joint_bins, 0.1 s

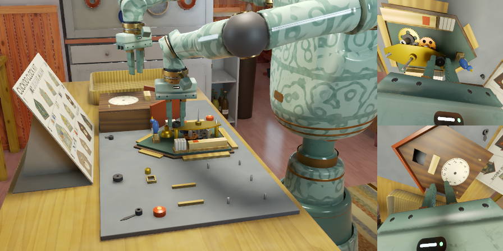R joints 100 40 -104 83 -114 96 -111, 539 -249 174, 0 0 -100, 83 56 0, 21. L joints 86 10 -100 84 109 -92 8, 455 3 80, 0 0 -100, 100 -10 0, 23. Torso joints 387. Base. Camera 641 1027 475, -20 -91 -36, -98 21 -1

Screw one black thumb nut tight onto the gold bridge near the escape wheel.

128 128 128 128 128 128 128 50 124 128 133 127 127 123 86 42 128 128 128 128
